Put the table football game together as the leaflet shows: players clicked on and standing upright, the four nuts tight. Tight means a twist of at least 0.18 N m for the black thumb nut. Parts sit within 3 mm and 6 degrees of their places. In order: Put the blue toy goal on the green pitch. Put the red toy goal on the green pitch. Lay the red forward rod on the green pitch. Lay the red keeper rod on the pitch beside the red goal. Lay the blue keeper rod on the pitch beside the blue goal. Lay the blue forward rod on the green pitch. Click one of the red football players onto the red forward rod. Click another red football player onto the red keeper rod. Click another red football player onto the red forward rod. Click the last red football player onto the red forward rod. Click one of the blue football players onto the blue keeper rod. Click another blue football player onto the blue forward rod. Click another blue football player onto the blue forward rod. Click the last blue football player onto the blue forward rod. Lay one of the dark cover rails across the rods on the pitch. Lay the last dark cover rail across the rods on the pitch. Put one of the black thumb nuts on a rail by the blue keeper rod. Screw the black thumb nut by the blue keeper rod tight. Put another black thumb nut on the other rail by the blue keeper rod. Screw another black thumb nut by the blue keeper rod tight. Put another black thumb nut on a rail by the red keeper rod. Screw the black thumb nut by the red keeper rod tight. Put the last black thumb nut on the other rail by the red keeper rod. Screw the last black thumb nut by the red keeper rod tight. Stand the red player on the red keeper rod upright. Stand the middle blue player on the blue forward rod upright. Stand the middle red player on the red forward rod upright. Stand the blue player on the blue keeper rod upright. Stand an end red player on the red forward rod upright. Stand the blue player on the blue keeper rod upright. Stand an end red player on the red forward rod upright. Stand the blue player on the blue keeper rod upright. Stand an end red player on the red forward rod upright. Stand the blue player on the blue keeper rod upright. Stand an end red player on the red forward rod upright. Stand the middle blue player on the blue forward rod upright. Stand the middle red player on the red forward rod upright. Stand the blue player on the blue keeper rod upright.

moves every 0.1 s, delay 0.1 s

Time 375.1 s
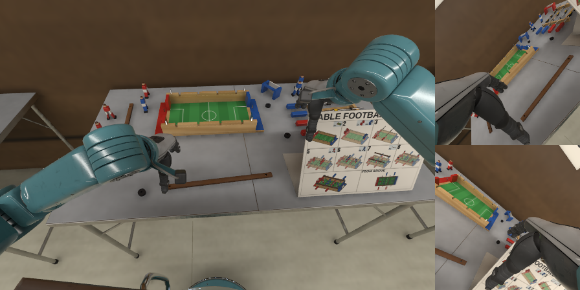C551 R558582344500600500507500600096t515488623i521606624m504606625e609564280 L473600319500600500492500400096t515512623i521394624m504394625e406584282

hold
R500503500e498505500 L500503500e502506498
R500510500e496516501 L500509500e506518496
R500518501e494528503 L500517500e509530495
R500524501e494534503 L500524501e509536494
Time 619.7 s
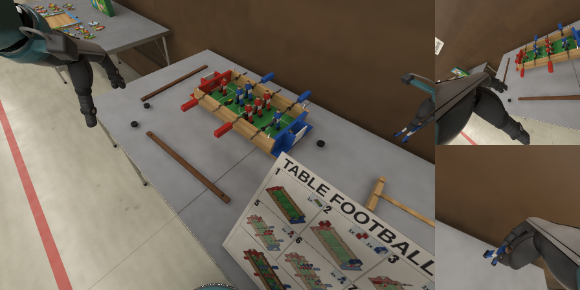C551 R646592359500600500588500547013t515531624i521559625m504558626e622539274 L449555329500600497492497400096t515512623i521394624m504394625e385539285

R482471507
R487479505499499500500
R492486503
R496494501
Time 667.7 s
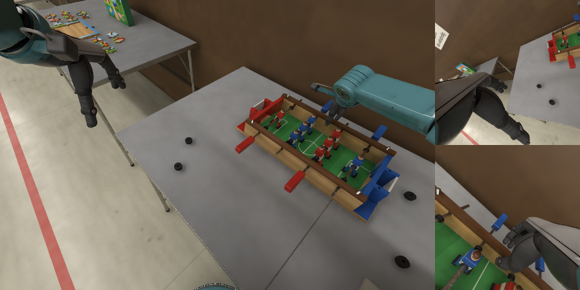C551 R602613379499600501572500570034t515522624i521571625m504571625e600548291 L449555329500600497492497400096t515512623i521394624m504394625e385539285

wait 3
R500498500
R500493500
R500488500
R500491500
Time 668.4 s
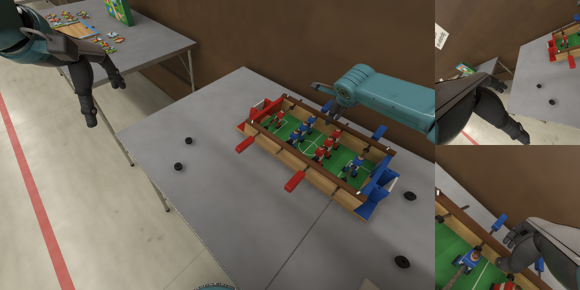C551 R602611379499600501572500570034t515522624i521571625m504571625e601547291 L449555329500600497492497400096t515512623i521394624m504394625e385539285

R500497500
hold
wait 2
Rt500497501i500505501m501497498
Rt499486502i498516502m501483487
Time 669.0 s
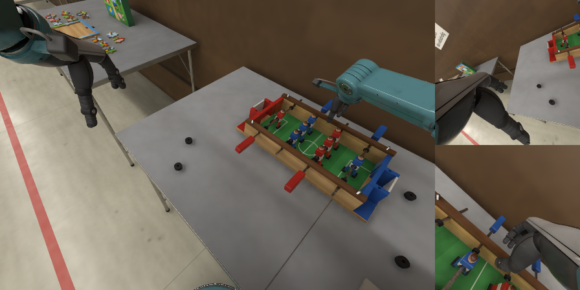C551 R602610379499600501572500570035t515521624i521572626m504570625e601546291 L449555329500600497492497400096t515512623i521394624m504394625e385539285

Rt500476501i496525500m502474468
Rt500472498i495524498m502479459
Rt501479497i497518496m501491469
Rm500500484
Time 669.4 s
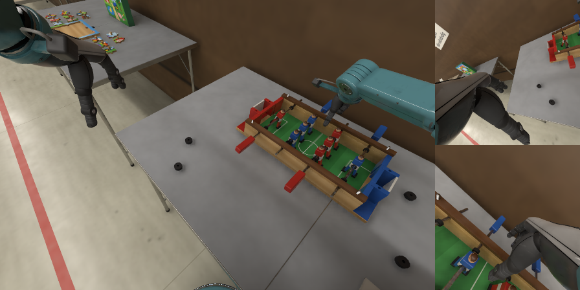C551 R602610379499600501572500570066t515492624i516603625m506543582e601546291 L449555329500600497492497400096t515512623i521394624m504394625e385539285

Rt500496499m500500492
hold
R501498499t500502501i499498501
R503487495500502500500t500508501i499492500
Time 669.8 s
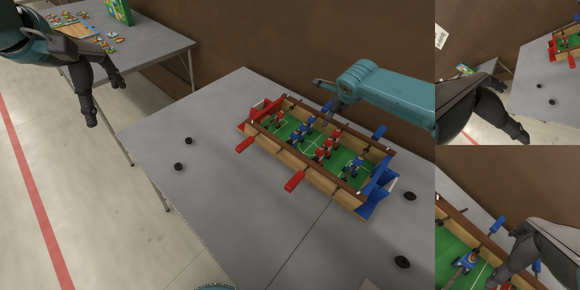C551 R602610379499600501572500570069t515488623i516601625m506543574e602546291 L449555329500600497492497400096t515512623i521394624m504394625e385539285

R508476489500505500500t500511501i500489500
R517473475500510500500t500512500i500490499e526482484
R526476462499514500500t500512500i500490500
R532482453499518500500t500513500i500488500
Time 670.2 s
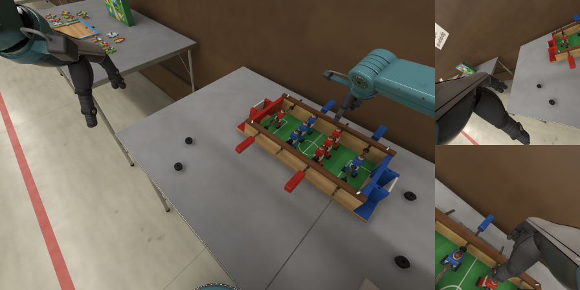C551 R610599367500600501582499557044t515505624i515585625m506543574e612540285 L449555329500600497492497400096t515512623i521394624m504394625e385539285

R534488450499519500500t500514500i500489500
R534492449499520500500i500495500
R534493449499520501500t500503500i500498500
R535493449499520501500t500502500i500499500e524493465
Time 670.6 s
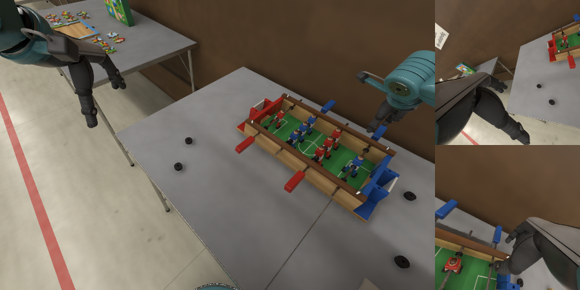C551 R625595346499600502595500531030t515515624i515577625m506543574e625538270 L449555329500600497492497400096t515512623i521394624m504394625e385539285

R535494449498520500500i500496500
R535498449498520500500t500506499i500492499m500500498
R534505450499520500500t500501500i500499500m500501500
R530522456499518500500i500503500m500500501
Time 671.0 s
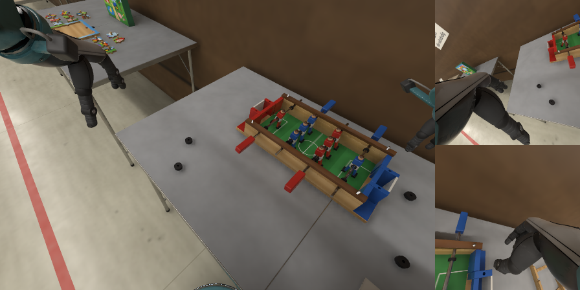C551 R638594327500600501600500506024t515519624i515572625m506543573e633537255 L449555329500600497492497400096t515512623i521394624m504394625e385539285

R524539464499514500500
R516549477499509500500
R508549488
R503540496500501500500e497509507
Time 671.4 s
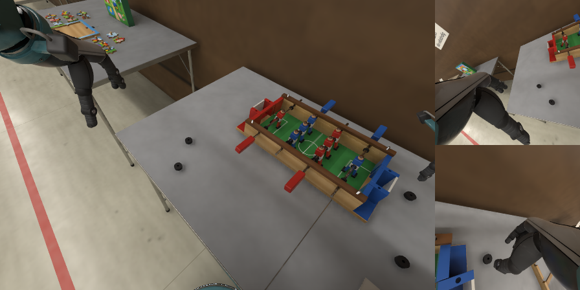C551 R645615316500600500600500492027t515518624i515576625m506543574e634542250 L449555329500600497492497400096t515512623i521394624m504394625e385539285

R501528499500501500500
R500514501
hold
R500501500
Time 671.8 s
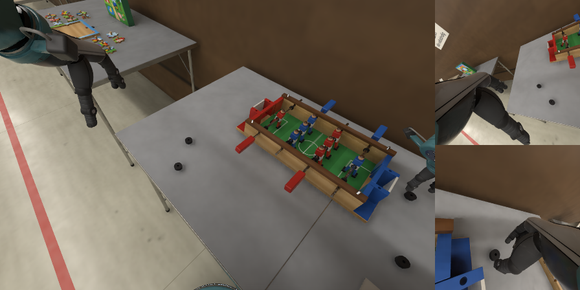C551 R645620316500600500600500491027t515518624i515576625m506543574e633543252 L449555329500600497492497400096t515512623i521394624m504394625e385539285

hold
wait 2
R499511500
R499523500
R500526500
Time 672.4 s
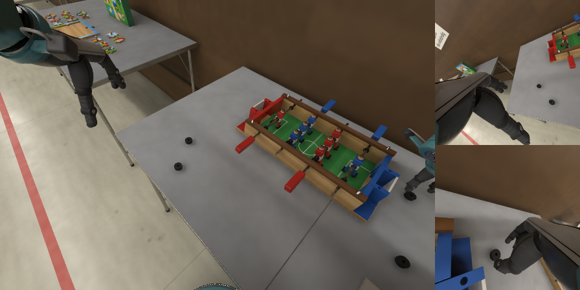C551 R645625316500600500600500491027t515518624i515576625m506543574e633545254 L449555329500600497492497400096t515512623i521394624m504394625e385539285

R500520500
R500511500
R500504499
hold
